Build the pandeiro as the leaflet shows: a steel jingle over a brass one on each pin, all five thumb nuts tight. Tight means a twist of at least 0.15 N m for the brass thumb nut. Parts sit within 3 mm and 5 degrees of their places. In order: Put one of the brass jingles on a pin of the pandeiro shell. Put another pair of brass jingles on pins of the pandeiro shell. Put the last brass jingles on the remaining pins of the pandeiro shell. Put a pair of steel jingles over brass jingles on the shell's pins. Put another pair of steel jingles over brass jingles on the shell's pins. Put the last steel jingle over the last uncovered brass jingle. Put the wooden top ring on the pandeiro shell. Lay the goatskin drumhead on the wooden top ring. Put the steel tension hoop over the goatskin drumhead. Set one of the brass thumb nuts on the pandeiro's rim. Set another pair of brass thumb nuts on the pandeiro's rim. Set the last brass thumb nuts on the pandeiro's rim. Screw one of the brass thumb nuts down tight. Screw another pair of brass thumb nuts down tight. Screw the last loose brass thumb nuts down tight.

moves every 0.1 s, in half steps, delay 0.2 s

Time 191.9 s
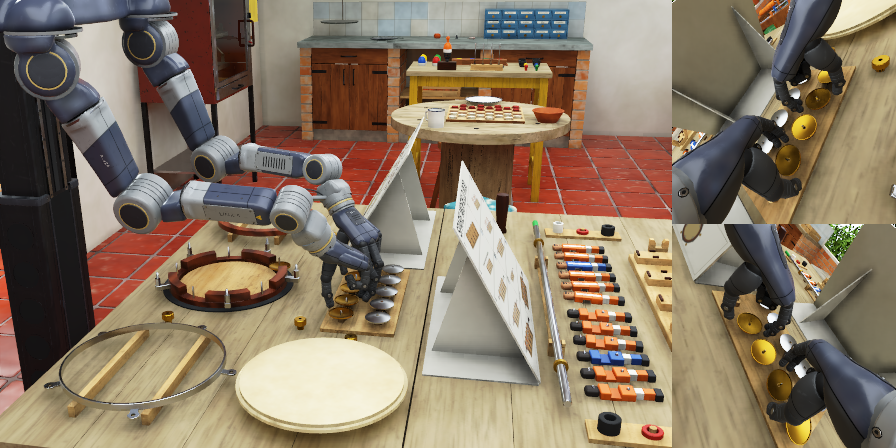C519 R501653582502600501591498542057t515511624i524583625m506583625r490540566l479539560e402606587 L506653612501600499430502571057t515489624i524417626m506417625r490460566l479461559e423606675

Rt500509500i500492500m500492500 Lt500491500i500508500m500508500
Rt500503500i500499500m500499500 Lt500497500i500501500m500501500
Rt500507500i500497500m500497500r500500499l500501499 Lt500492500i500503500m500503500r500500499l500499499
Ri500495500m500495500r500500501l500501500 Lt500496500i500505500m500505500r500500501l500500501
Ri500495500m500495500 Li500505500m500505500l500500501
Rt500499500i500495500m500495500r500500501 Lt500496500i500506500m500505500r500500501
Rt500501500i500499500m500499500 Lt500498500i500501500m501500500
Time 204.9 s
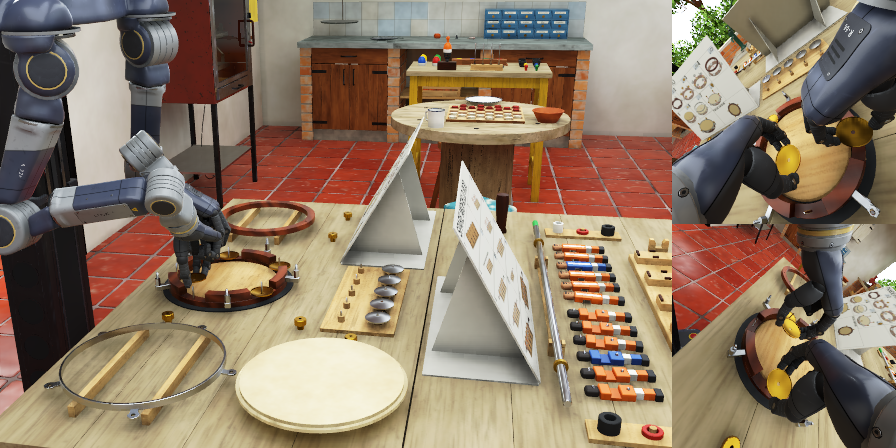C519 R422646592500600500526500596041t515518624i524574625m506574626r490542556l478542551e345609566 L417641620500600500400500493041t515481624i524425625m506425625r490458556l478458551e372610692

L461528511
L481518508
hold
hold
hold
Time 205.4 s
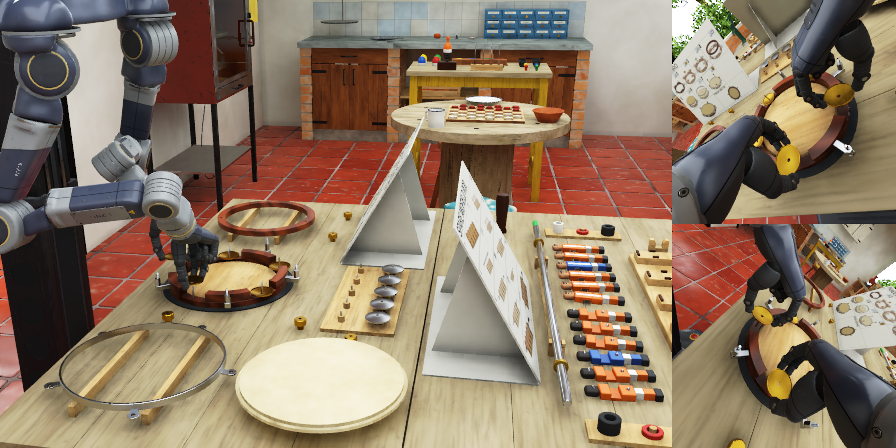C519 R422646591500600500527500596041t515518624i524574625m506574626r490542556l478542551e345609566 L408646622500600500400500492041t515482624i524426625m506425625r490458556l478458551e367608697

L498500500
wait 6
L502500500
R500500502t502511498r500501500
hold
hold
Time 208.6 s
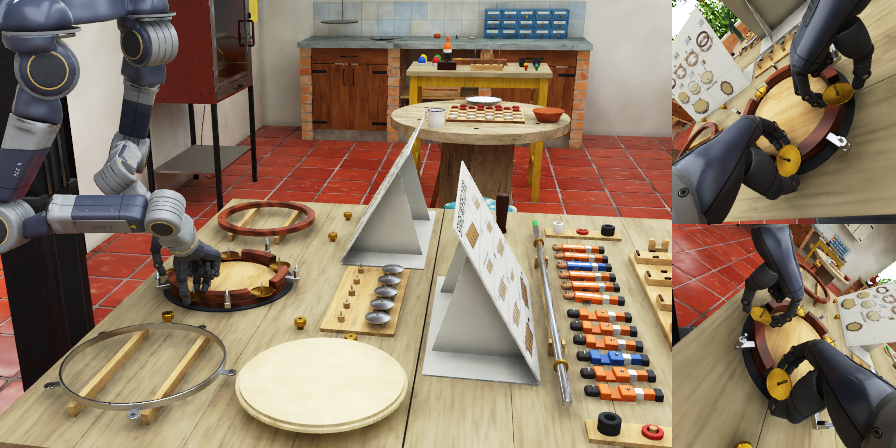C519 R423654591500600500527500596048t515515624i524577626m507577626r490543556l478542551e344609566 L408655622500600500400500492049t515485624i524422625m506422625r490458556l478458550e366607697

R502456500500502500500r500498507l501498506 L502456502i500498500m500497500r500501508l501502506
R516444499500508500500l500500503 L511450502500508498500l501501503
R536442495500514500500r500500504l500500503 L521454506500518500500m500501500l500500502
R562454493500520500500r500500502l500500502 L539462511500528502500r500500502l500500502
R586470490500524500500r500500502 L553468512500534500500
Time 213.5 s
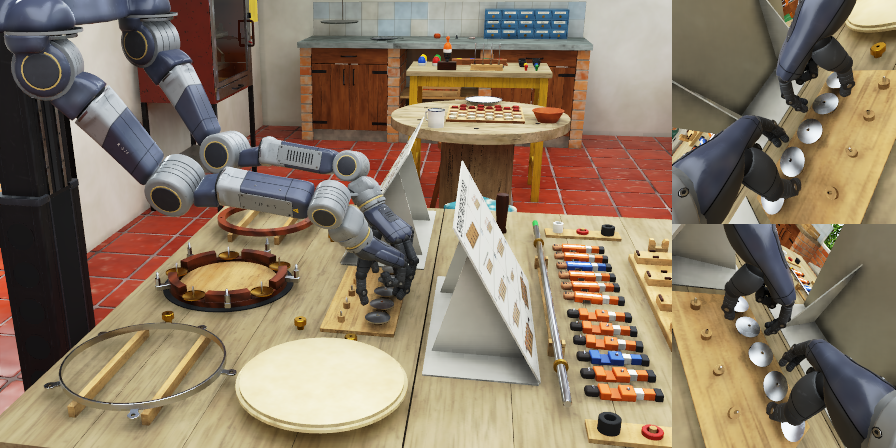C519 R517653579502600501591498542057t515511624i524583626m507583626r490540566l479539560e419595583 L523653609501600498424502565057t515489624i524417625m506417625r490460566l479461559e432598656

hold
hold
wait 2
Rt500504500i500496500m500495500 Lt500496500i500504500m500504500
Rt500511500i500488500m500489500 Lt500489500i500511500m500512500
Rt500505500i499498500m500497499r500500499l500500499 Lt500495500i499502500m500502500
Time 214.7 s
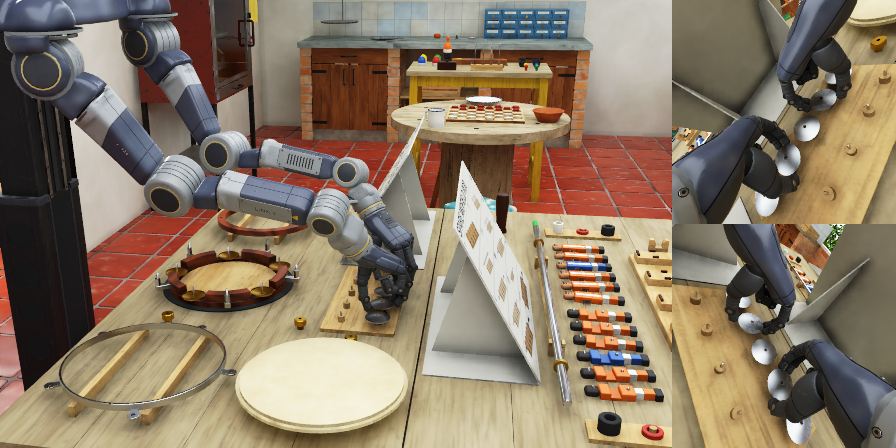C519 R517654579502600501591498542044t515516624i524575626m507575626r490540566l478539559e419596583 L523654609501600498424502565045t515483624i524424625m506424625r490460566l479461559e432598657

R496486499r500500497 L496484501t500496500i500502500m500501500r500500501
R496474499i499495499r500500497l501500498 L496472501t500491499i500504500m500503499r500500498l500500499
R490468502500498500500r500500497l500500498 L490466502500498500500t501490499m500504499r500500497l501500497
R484466503500496500500t501510498r500500497l500500498 L480464502500494500500t501489499i499506500m500505499r500500497
R472460505500490500500 L464456503500490500500i499506499m500506499r500500497l501499498
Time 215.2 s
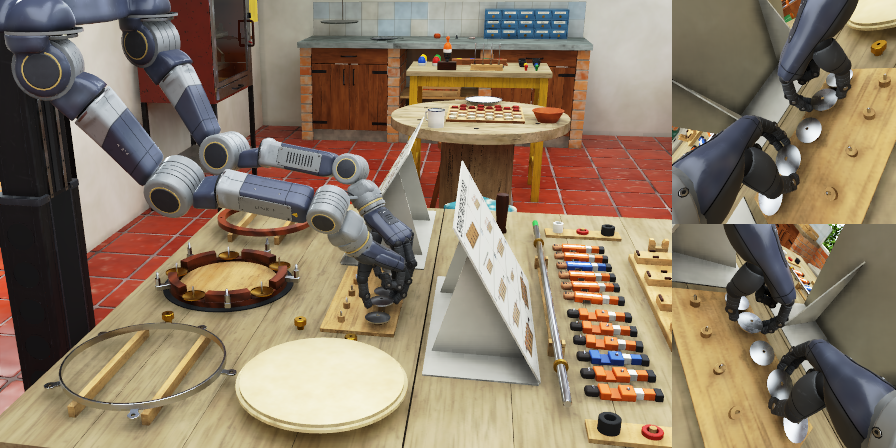C519 R517651579502600501591498542041t515517625i524573625m507574625r490540562l479540556e418596583 L523650609502600498424502564041t515482624i524425625m506425625r490460564l479461558e430598657

R458452506500482500500r500501497l500501498e485510509 L448450506500486500500l501499498
R434458508500476500500 L425460510502482502500t501490498r500500497l500500498
R412470510500472502500 L403474512502478502500t501489498m500505499r500500497l500500498
R401484512498472502500t501510499r500501499l500501498 L390488512500478502500
R397494513498472502500 L388498513500478502500r500499498l500499498
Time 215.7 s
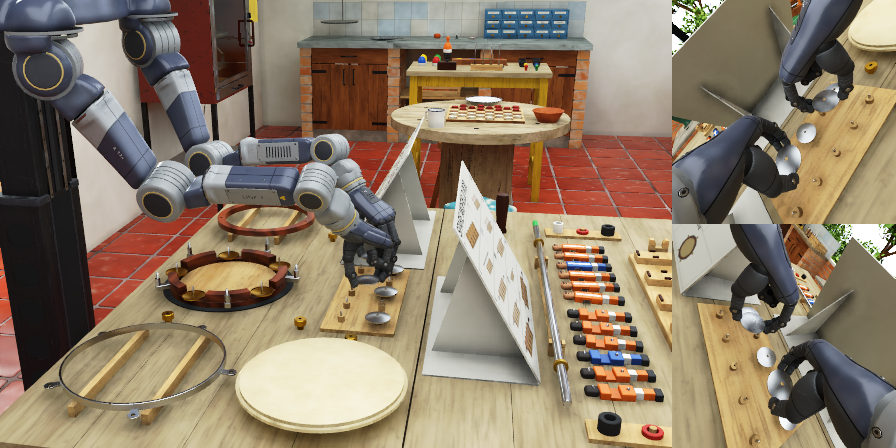C519 R506640581502600501584497555041t515517624i524573625m507574625r490541558l478541553e410602585 L509640610502600499416502554041t515482625i524426625m506426625r490460560l479461554e416607660

R395500514500470502500 L388502513500478502500
R395502514500470502500r499501499 L390502512500478502500
R395502514500472502500 L390500512500478502500r500499499l500499499
R395500514500472502500 L388500513502478502500
R395500514500472502500 L388502513502478502500
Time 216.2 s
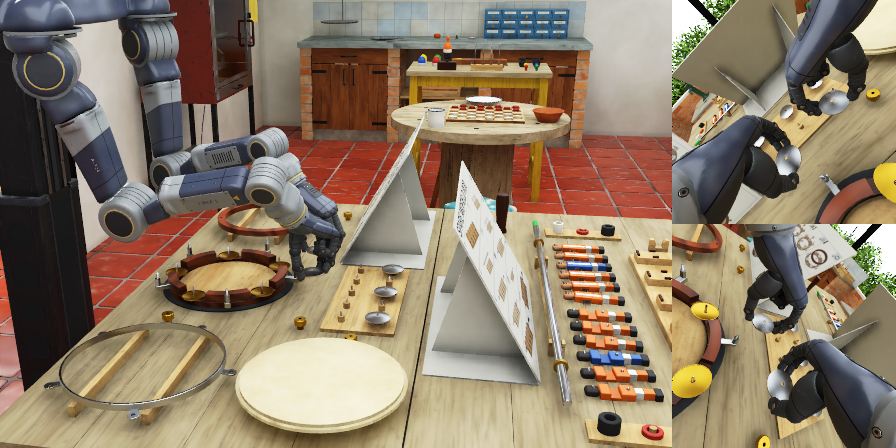C519 R478639584502600500566499575041t515517624i524573625m507574625r490542557l478541551e390611582 L479639614502600499406502535041t515481624i524426625m506426625r490459558l479460552e394614672

R395502514500470502500 L388502513500478502500r499499499
R395502514500470502500 L388502513500478502500
R395502516498472502500 L388502513500478502500
R395504516498470502500 L388502513502478502500
R399508513501470504500 L388500513502478502500
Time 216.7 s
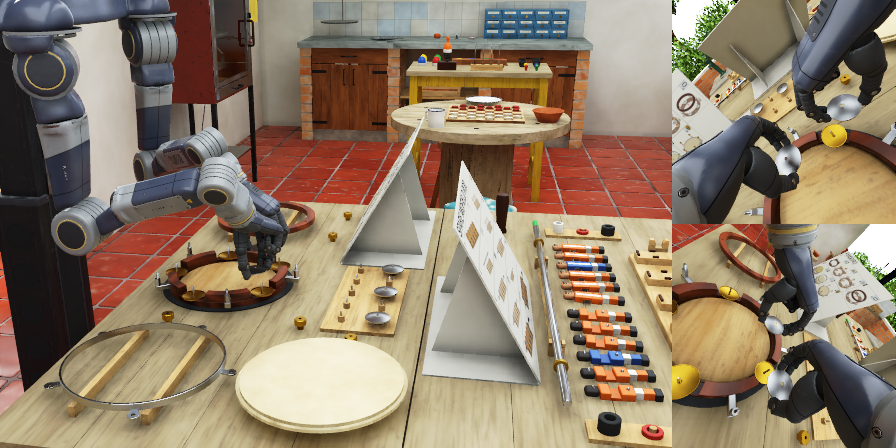C519 R450639588502600500544499590041t515517624i524573625m507574625r490542556l478542551e369614577 L449639617501600499401502515041t515481624i524426625m506426625r490458556l478459551e383613688

R408518511501480504500 L390502512500478502500
R423530510500490502500e416482463 L392506512500478502500
R443534509 L398518511502484502500
R462530505 L412530508502490502500e516498511
R482518501 L436538508e512498512
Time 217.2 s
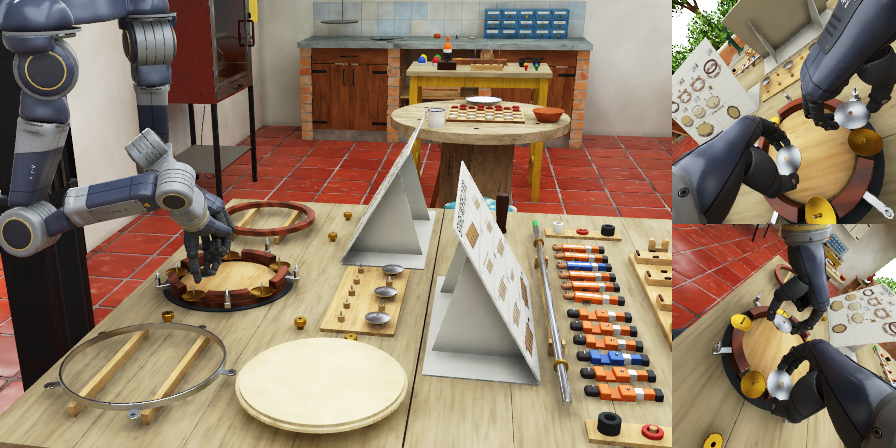C519 R426644591500600500527500596041t515517624i524573625m507574625r490542556l478542551e348610568 L420640621501600499400501495041t515481624i524426625m506426625r490458556l478459551e384612695

R494506501 L458536506
L478522504
hold
L498500500500500502500
hold
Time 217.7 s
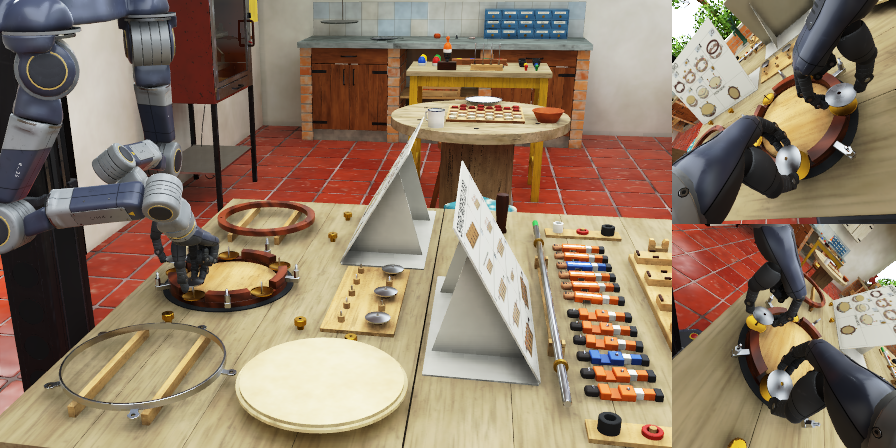C519 R422647591500600500527500596041t515517624i524573625m507574625r490542556l478542551e345609567 L408647622501600500400501492041t515481624i524426625m506426625r490458556l478459551e385611697

hold
hold
hold
hold
L498500500
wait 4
R500500500
hold
R500500502
hold
hold
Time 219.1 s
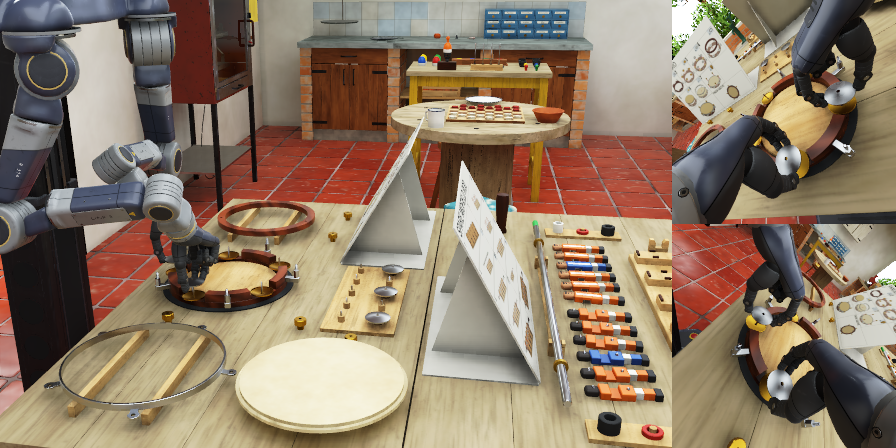C519 R423647591500600500527500596041t515517624i524573625m507574625r490542556l478542551e345609567 L408647622500600500400500492041t515481624i524426625m506426625r490458556l478459551e385611697

R498504500 L498504500
R498510502 L498510502
R498512502 L498512502
R498510500 L498510500
R498510500 L498512500
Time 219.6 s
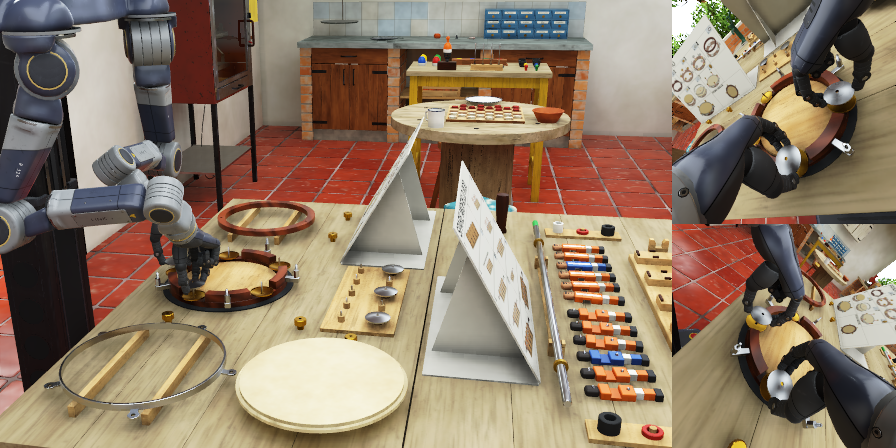C519 R423649592500600500527500596041t515517624i524573625m507574625r490542556l478542551e345609567 L408649622500600500400500492041t515481624i524426625m506426625r490458556l478459551e385611697

R498514500 L498514500
R498518500 L498518502
R498520500 L498520502
L500514502
R498504500 L500504500
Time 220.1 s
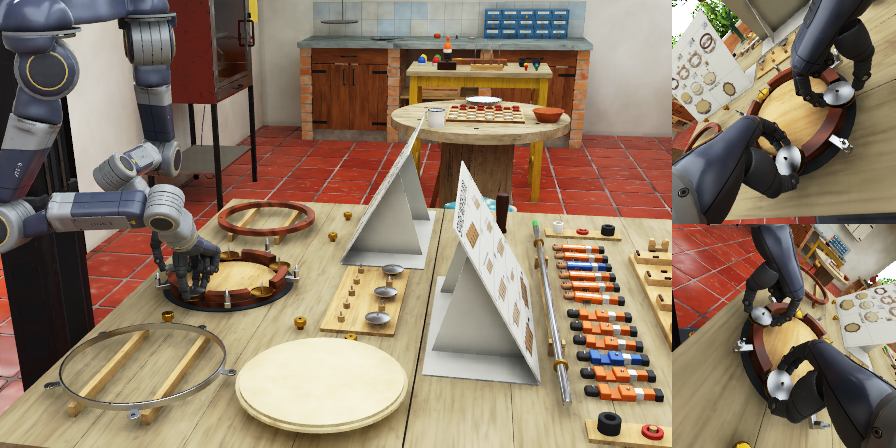C519 R423653592500600500527500596041t515517624i524573625m507574625r490542556l478542551e344609567 L407653622500600500400500492041t515481624i524426625m506426625r490458556l478459551e385611698

hold
hold
R500500500t500508499i500496500m500497500r500501499 Lt500492499i500504500m500503499
Rt500503500i500499500m500499500r500501500 Lt500497500i500501500m500501500
Rt500499500i500501500m500501500r500499500 Lt500501500i500499500m500499500
Rt500498500i500502500m500502500r500499500 Lt500502500i500498500m500498500
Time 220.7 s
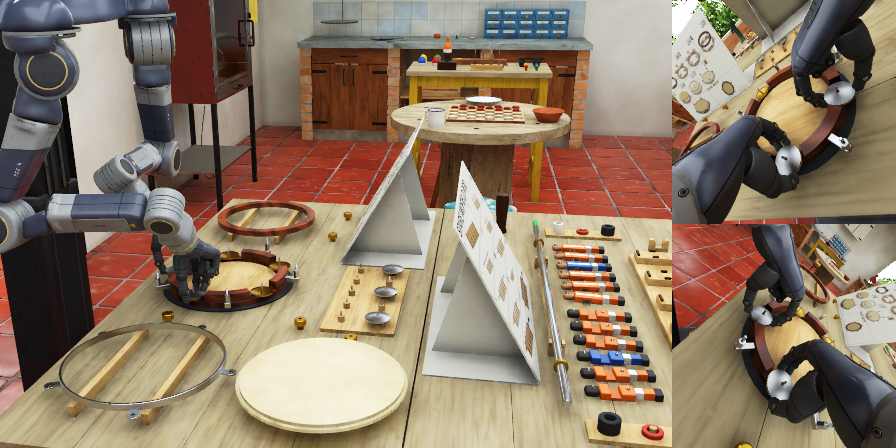C519 R423654591500600500527500596042t515517624i524574626m507574625r490543556l478542551e344609567 L408654622500600500400500492041t514482624i524426626m506426625r490458556l478459551e384611698

Rt500497500i500503500m500503500 Lt500503500i500497500m500497500
R498496502t500496500i500504500m500504500 L498496500t500504500i500496500m500496500
R498476502t500495500i500507500m500507500r500499502l500499504 L498478500t501506500i500493500m500493500r500501502l500500503
R502456500r500499506l500499503 L502456500500502500500r500502506l500501503
R517444495500510500500t500498500r500499505l501498506 L516446497500508500500r500500505l501502506
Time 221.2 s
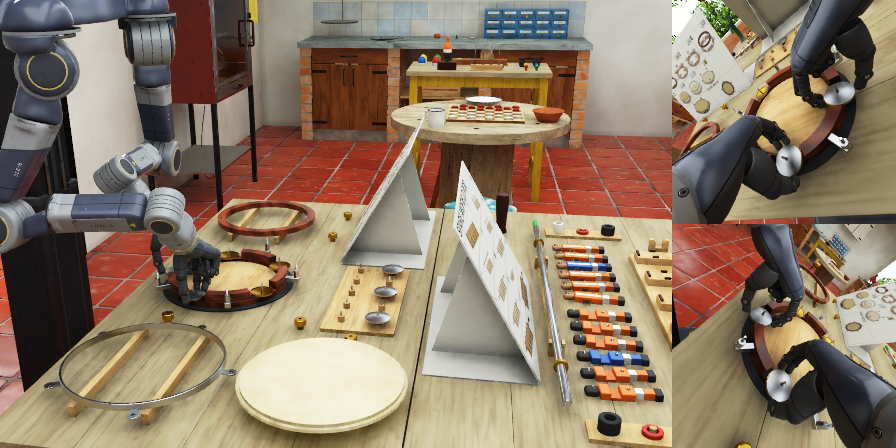C519 R423651592500600500527500596054t515512624i524580626m507581625r490541557l478541553e344609567 L408651622500600500400500492054t515488625i524419626m506419625r490458558l478459552e385611698

R537444489500520500500l501499503 L535446491500514500500t500501500r500501503
R564456482500528500500r500500502l500500503 L560458485500520500500r500500502l500500503
R587472476500536500500r500500502l500500502 L583472478500526500500r500500502l500500502
R597486474500540500500r500500502 L596486478500530498500r500500502l500500502
R600494471500542500500r500500502 L600494477500532498500r500500502
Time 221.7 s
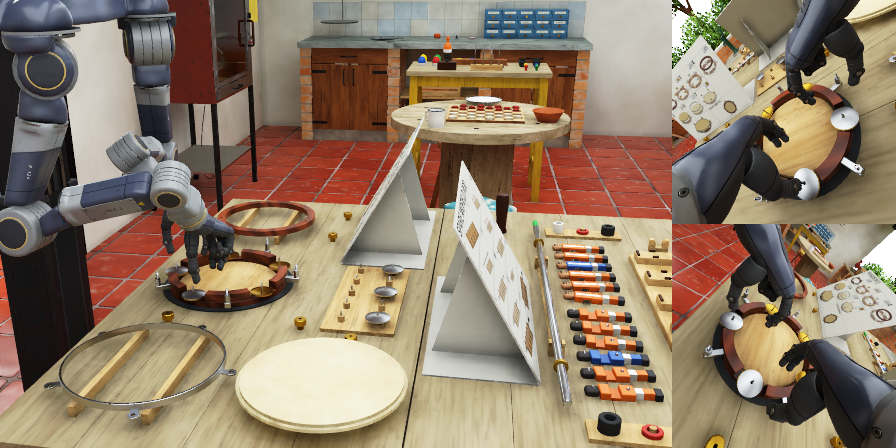C519 R439639587500600500549500587057t515510624i524582626m507583625r490540563l478540558e356613572 L423640618499600500400499510058t515490625i524417626m506417625r490459563l478460558e383612695

R598498471500542498500r500500502l501500501 L599498475498532498500r500500502
R598500471500542498500r500500502 L599498475498530498500r500500502
R598500471498542498500l501500501 L597500476500530498500
R598498471498540498500 L597500476500530500500
R598498471500540498500 L599500475498530500500
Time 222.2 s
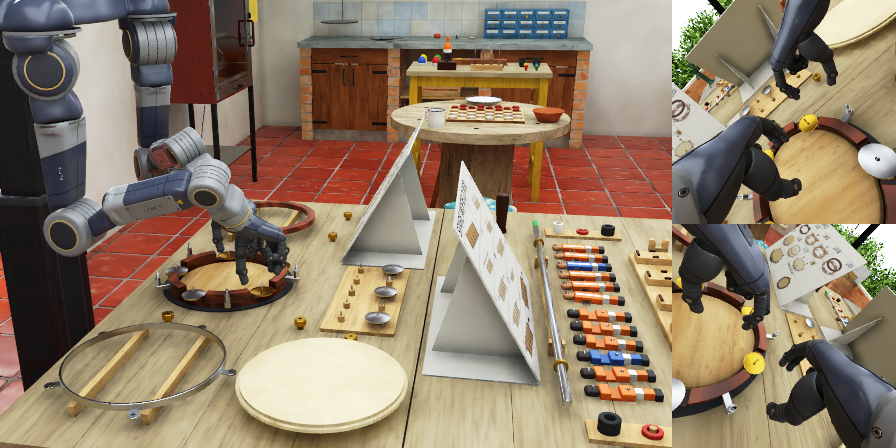C519 R463639580499600500577500564057t515510624i524582626m507583625r490540566l479539559e377614579 L448639612500600501407500536058t515490625i524417626m506417625r490459566l478461559e384614685

R598498471500542498500e573482523 L599500475498530498500
R598500471498542498500 L597500474498532498500
R599500473498540498500 L597500474500532498500
R598502471498542498500 L597500476500530498500
R596506472498542498500 L597500476498530500500e576476439
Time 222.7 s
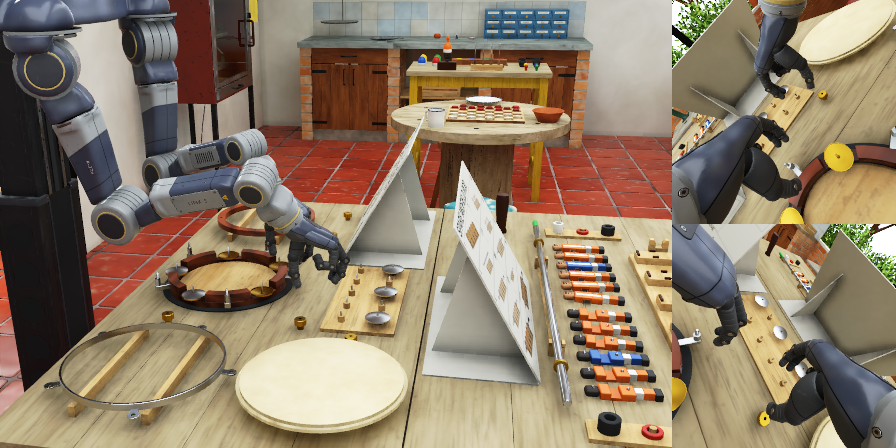C519 R491639572499600501595501531057t515510624i524582626m507583625r490540566l479539559e397608584 L475639605500600500421500561058t515490625i524417626m506417625r490459566l478461559e398613669

R587518476500530498500 L597498474498530500500
R572530480500516498500 L597498474500530500500
R550536485 L597502476500532498500
R531534490497502496500 L595508474498532498500
R514520497 L583520478498522498500
